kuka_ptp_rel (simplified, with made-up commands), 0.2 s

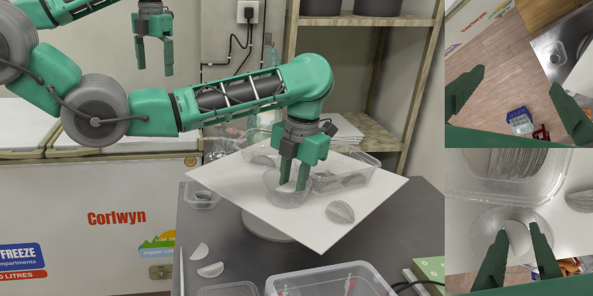R joints 34 13 23 64 138 126 108, 449 -521 1014, 1 5 -100, -11 -99 -5, 32. L joints -32 10 66 36 122 146 154, 473 -59 1198, 0 0 -100, 0 -100 0, 104. Torso joints 515. Base. Camera -156 -832 1424, 69 58 -43, 65 -76 1

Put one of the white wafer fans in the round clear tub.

R: GRIP(35.8)
